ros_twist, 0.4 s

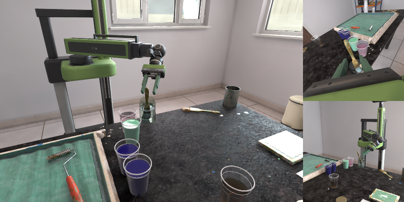R 607 244 148, 63 -52 -58, -65 -76 -2, 44. Camera 1306 -60 445, -83 38 -42, 41 91 0

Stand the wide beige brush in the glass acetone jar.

twist: {linear: {x: -0.008, y: 0.005, z: -0.001}, angular: {x: 0.00, y: 0.00, z: 0.00}}
gripper: {position: 0.044}
